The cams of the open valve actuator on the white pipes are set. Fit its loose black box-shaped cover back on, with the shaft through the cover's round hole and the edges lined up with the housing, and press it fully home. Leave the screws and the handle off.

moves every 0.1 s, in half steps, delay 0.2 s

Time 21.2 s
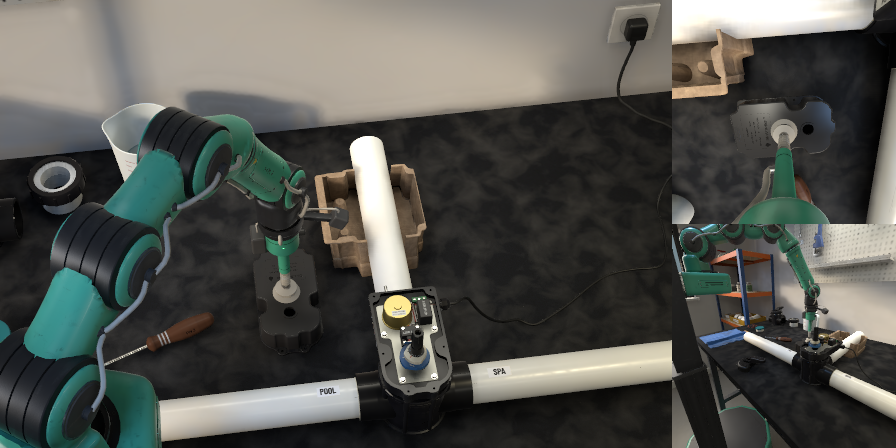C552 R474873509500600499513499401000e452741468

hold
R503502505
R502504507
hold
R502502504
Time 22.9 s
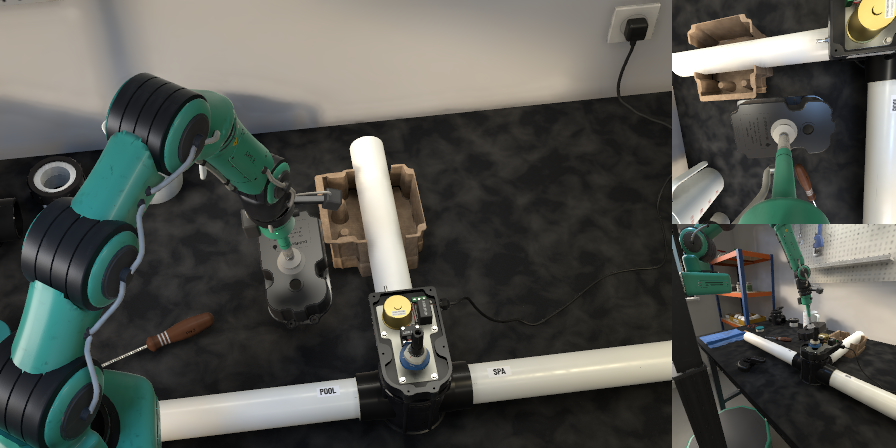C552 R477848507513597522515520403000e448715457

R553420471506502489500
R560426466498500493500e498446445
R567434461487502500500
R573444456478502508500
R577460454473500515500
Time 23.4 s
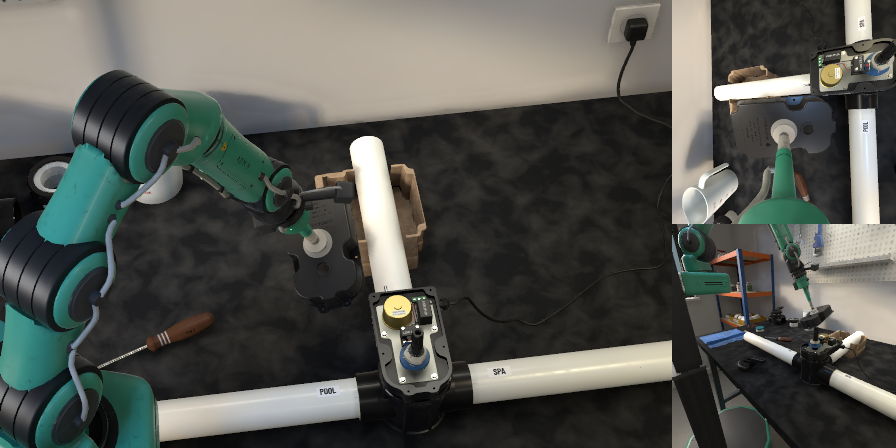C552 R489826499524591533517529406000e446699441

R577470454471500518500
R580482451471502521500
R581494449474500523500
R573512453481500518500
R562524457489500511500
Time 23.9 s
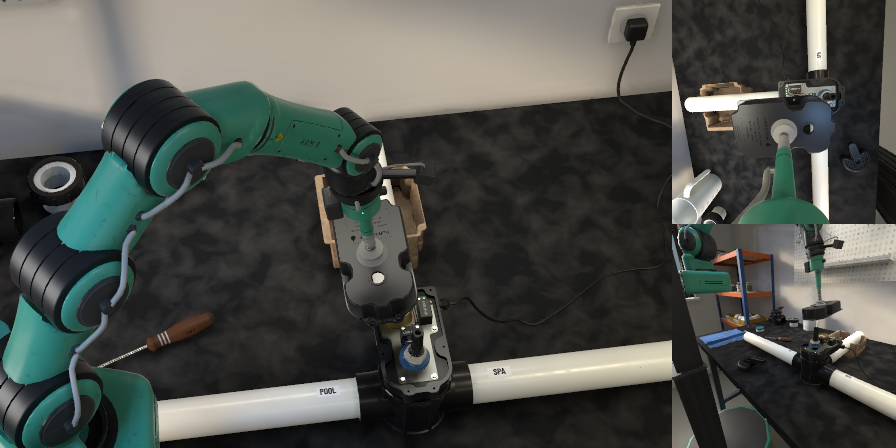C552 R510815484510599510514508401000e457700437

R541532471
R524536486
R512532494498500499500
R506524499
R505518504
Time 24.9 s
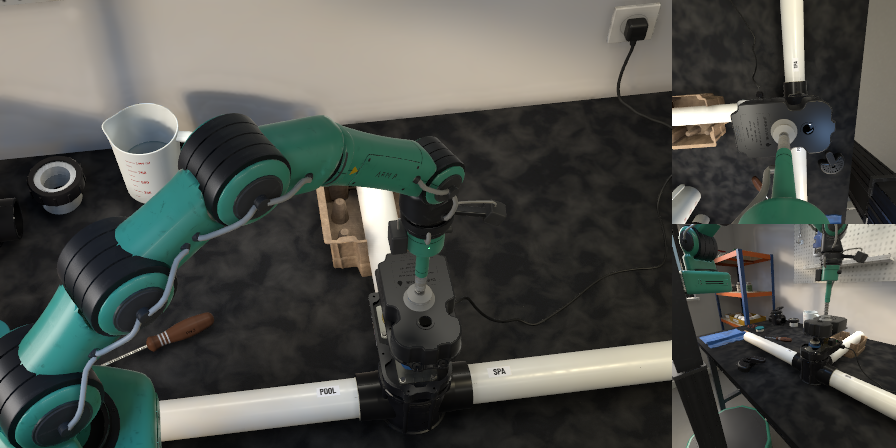C552 R524826473500600499514499401000e470713438

R500500503
R498502503
R493504502
R493506499
R496508499
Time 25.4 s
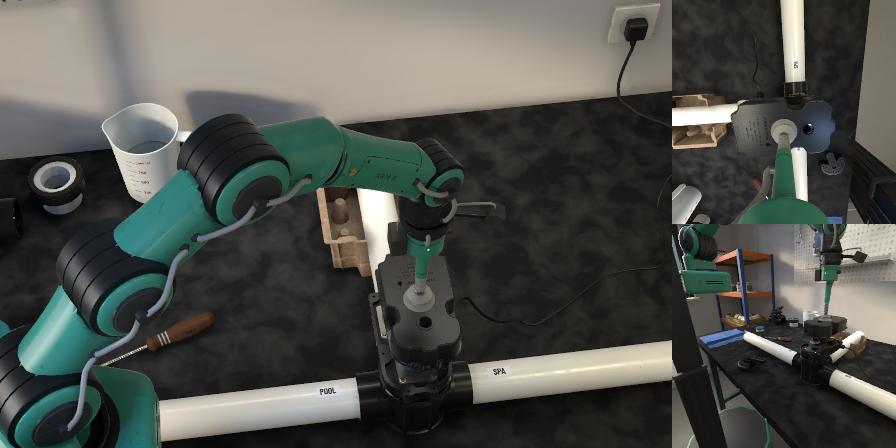C552 R524826473501600500514500401000e470713438

R497508500
R499510502
R500510503500502500500
R500512503
R502512504
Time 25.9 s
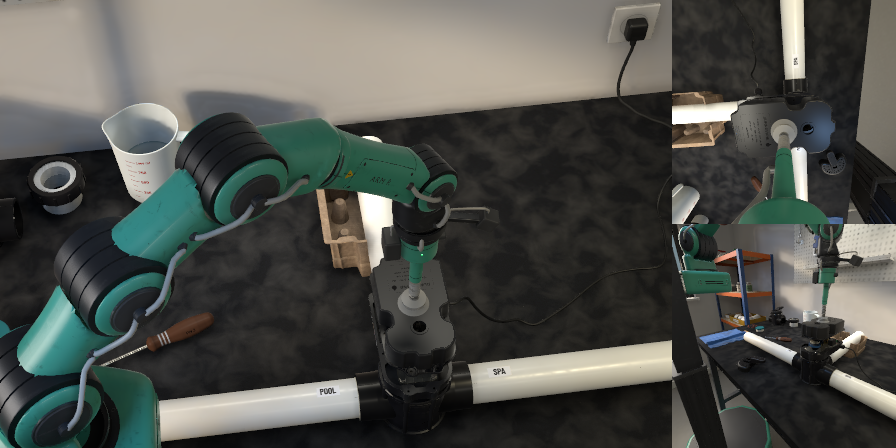C552 R522828473501600500514500401000e470712438

R503512502
R503512502
R503512502
R503512502
R503510502
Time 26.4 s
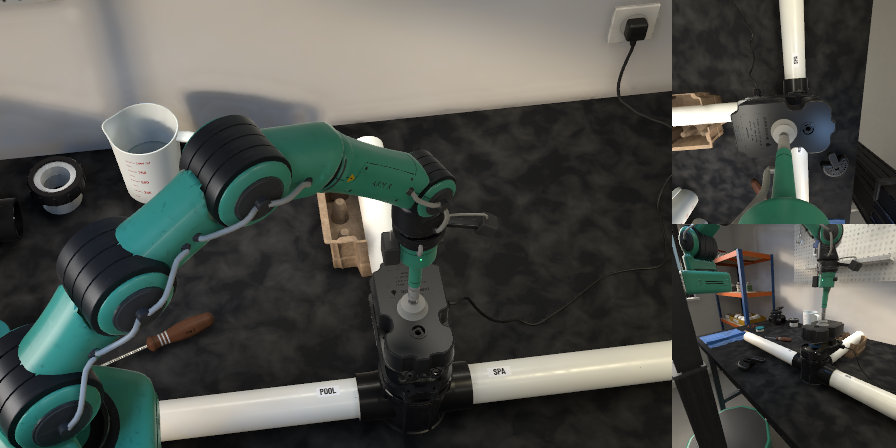C552 R522831473500600500513500401000e471714438

R500510503
R500510503
R500512503
R503512502
R503512502
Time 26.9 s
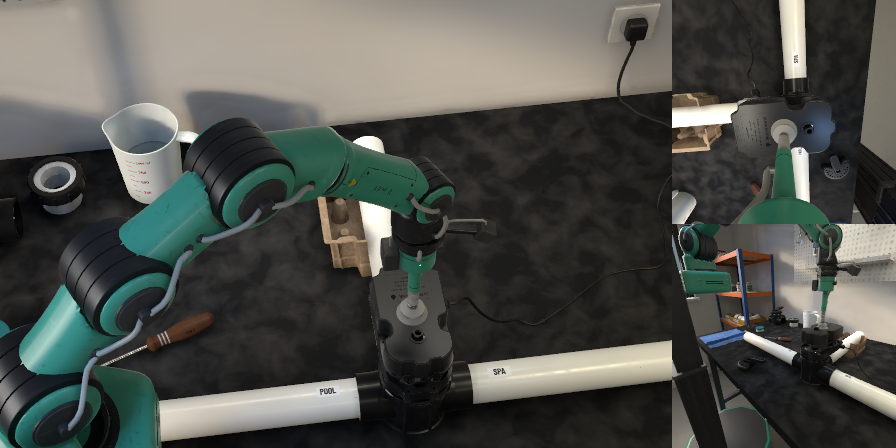C552 R522834473501600500513500401000e471716439

R503512502
R503512502
R502512504
R500512503
R500512503
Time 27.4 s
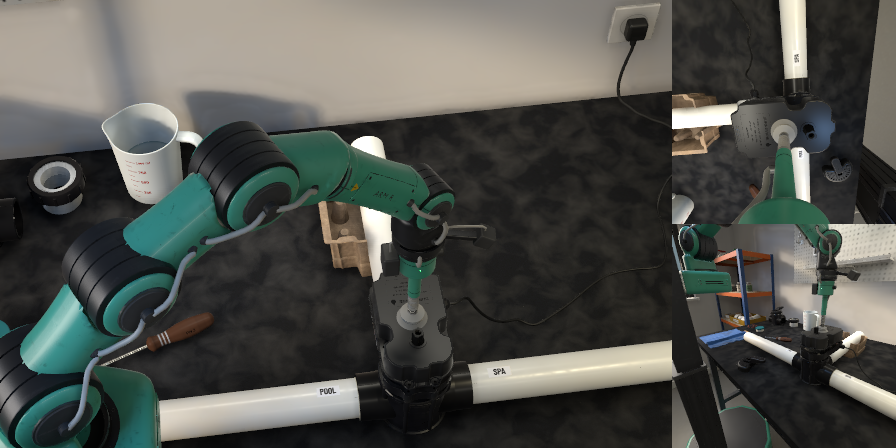C552 R522837473501600500513500401000e472718440

R502512501
R503512502
R503510502
hold
R503500502
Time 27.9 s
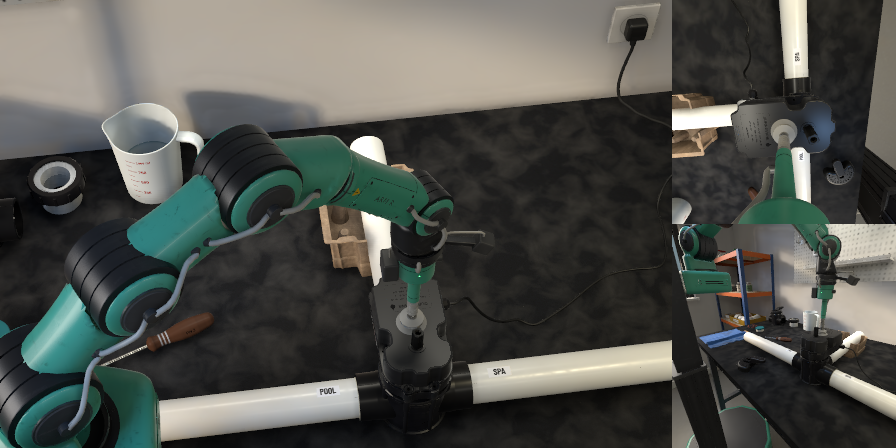C552 R522840473500600500513500401000e473720440

hold
hold
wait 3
R502504504
R502508504
R500512503
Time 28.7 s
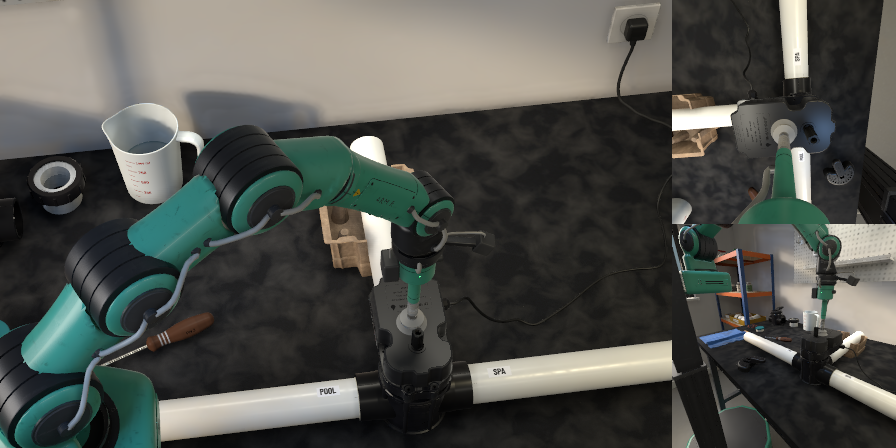C552 R522840473500600500513500401000e473720440

R502518501
R502522501
R502526501
R502530501
R502534501
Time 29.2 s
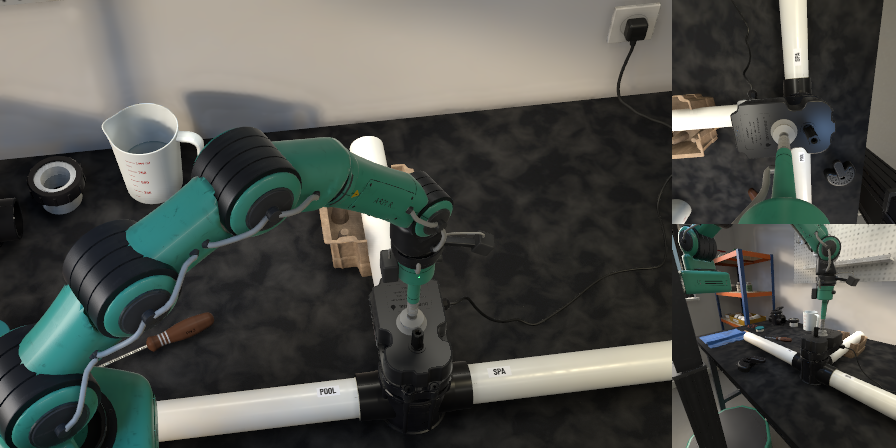C552 R522841473501600500513500401000e473720440

R503538502
R505502504500500500500
hold
hold
R505502504500500500500
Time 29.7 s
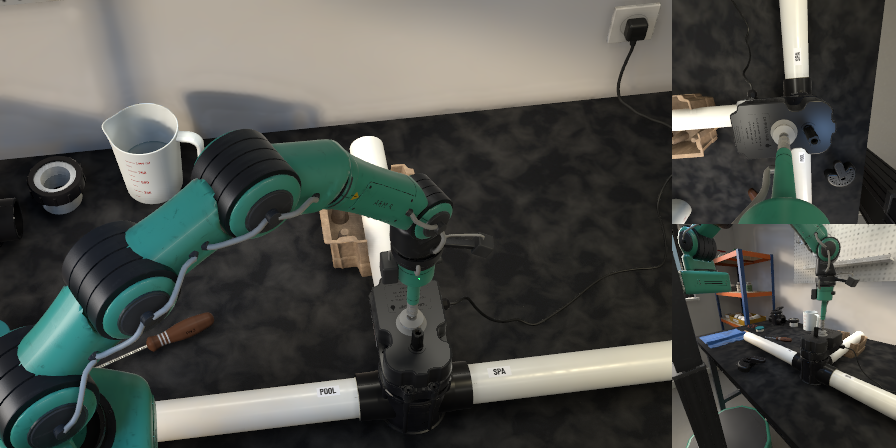C552 R522841473501600500513500401000e474721440

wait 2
R503500502499500502500
R503498502
R503496502
R503494502
hold
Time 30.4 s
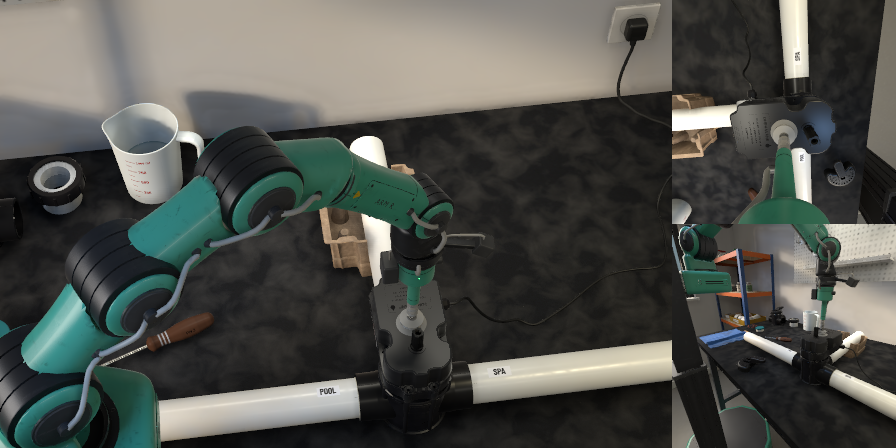C552 R522841473500600500513500401000e473720440

hold
hold
R503494502499500502530
hold
hold
hold
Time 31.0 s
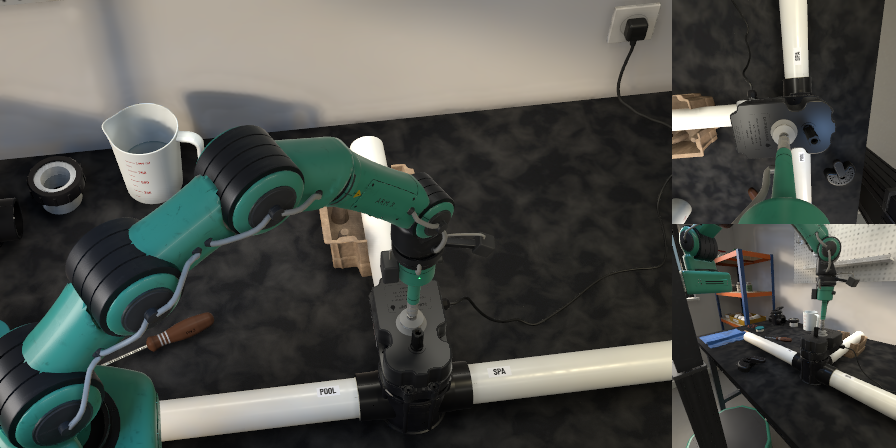C552 R522841473500600500513500401000e473720440

hold
hold
R494498498
R496494499
R497480500
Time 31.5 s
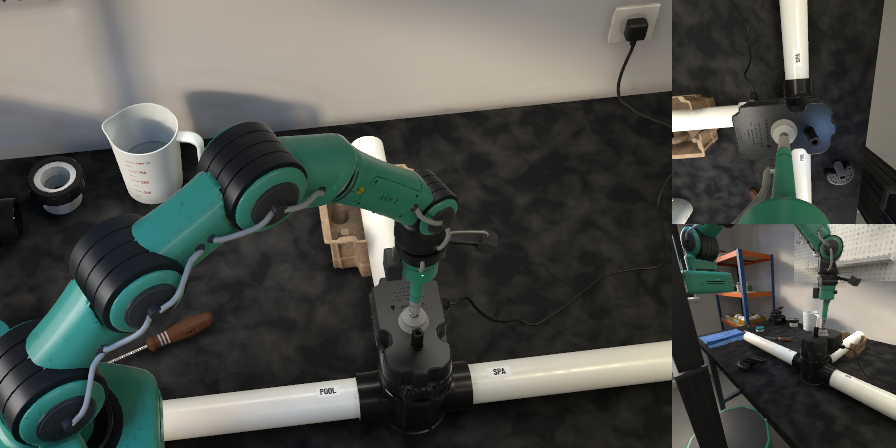C552 R522840473500600500512500401040e473719440

R498464499
R497444498505498494500
R494430495511500483500
R491426495516500477500
R489432494518500474500
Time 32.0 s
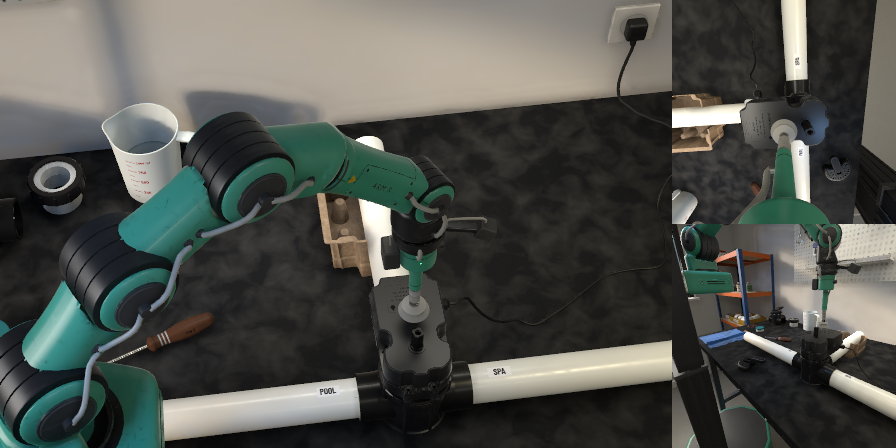C552 R522831473504600502513502401040e470713438

R489440491521500473500
R489440491521500473500
R486444489517500475500
R483452489513500480500
R486468492509500489500
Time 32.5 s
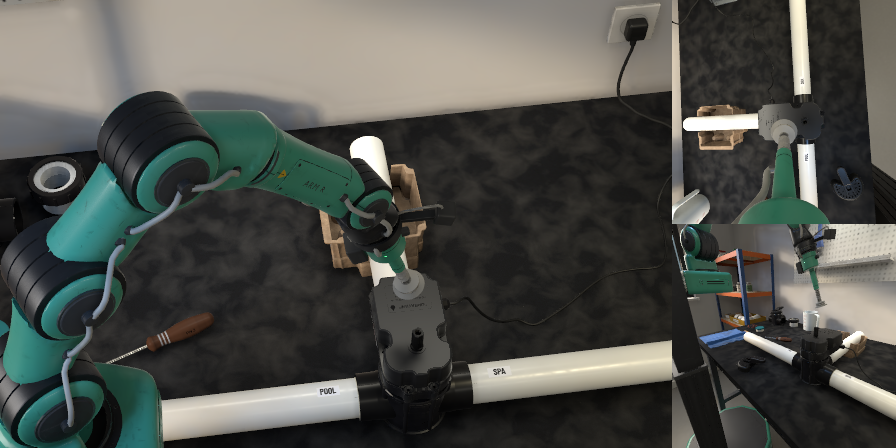C552 R519812471530593520515516402040e454694427

R494486495
R500498500500500500500
hold
hold
hold
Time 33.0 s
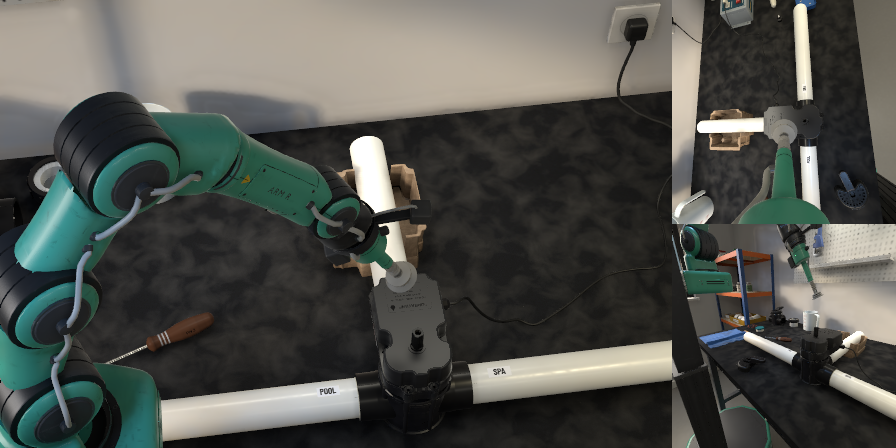C552 R517807470537590525517520403040e446689421

hold
hold
hold
hold
hold
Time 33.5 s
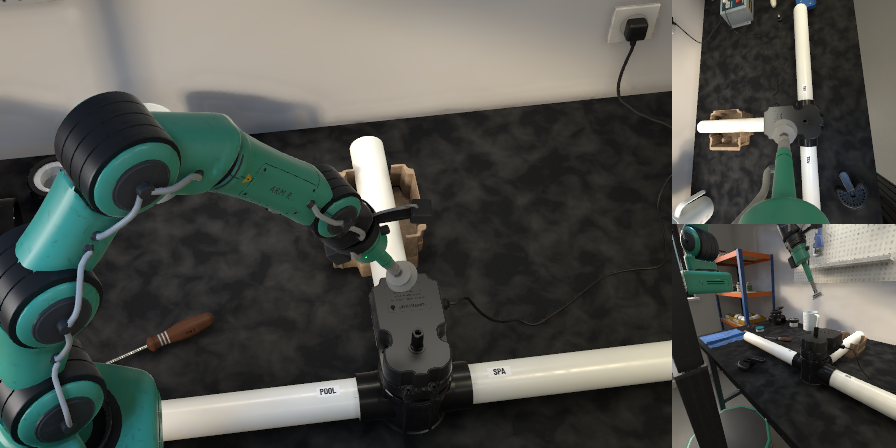C552 R517807470537590525517520403040e446689421

hold
hold
hold
hold
hold
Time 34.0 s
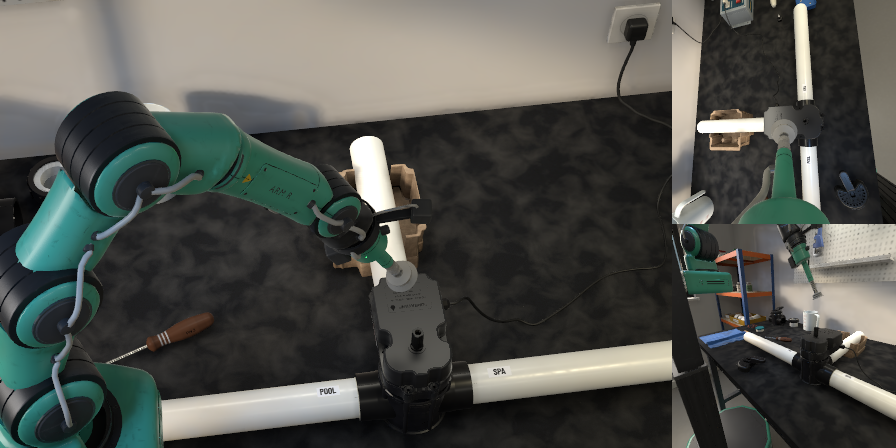C552 R517807470537590525517520403040e446689421

done
